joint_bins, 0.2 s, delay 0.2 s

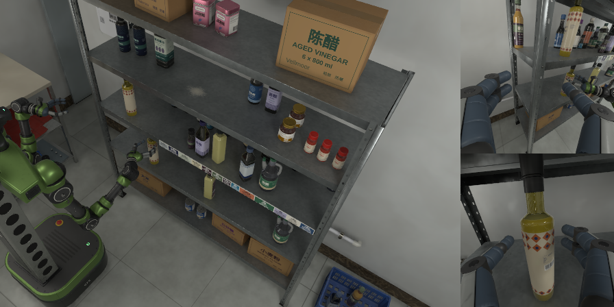R joints 9 6 113 66 -54 37, 695 -221 779, 100 -3 0, -3 -100 1, 76, tips 0 -47 146, 12 47 147, -12 46 146. L joints 35 24 137 105 -99 75, 507 233 976, 84 -53 -9, -53 -85 0, 82, tips 0 50 145, 12 -49 147, -12 -49 146. Torso joints 272. Base. Camera -385 -1367 2442, 59 31 -74, 54 -84 8

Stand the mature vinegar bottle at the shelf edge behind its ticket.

126 124 154 105 119 160 162 128 125 128 128 131 128 128 132 128 128 128 128 128 128 128 165 128 128 128 128 128 128 128 128 128 128 128 128 128
